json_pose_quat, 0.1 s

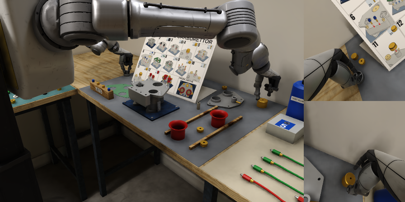R 794 -486 55, 0 0 -100, 91 -41 0, 35, tips 13 16 134, 17 86 136, 7 47 80, -11 44 71. L 703 257 34, 0 1 -100, -99 17 0, 3, tips 16 -37 134, 17 -64 136, 7 -47 80, -11 -43 71. Base. Camera -285 -764 537, 68 58 -45, 64 -77 -2
{"right": {"position": [0.794, -0.486, 0.055], "rotation": [0.001, 0.841, 0.542, 0.001], "gripper": 0.035, "thumb": [0.013, 0.016, 0.134], "index": [0.017, 0.086, 0.136], "middle": [0.007, 0.047, 0.080], "ring": [-0.011, 0.044, 0.071]}, "left": {"position": [0.703, 0.257, 0.034], "rotation": [0.003, -0.644, 0.765, 0.002], "gripper": 0.003, "thumb": [0.016, -0.037, 0.134], "index": [0.017, -0.064, 0.136], "middle": [0.007, -0.047, 0.080], "ring": [-0.011, -0.043, 0.071]}, "base": [0.000, 0.000, 0.000]}

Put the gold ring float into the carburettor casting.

{"right": {"gripper": 0.034, "thumb": [0.013, 0.015, 0.134], "middle": [0.007, 0.047, 0.079], "ring": [-0.011, 0.043, 0.071]}, "left": {"gripper": 0.000, "thumb": [0.022, -0.063, 0.123], "index": [0.022, -0.038, 0.124], "middle": [0.007, -0.047, 0.077], "ring": [-0.011, -0.043, 0.068]}}
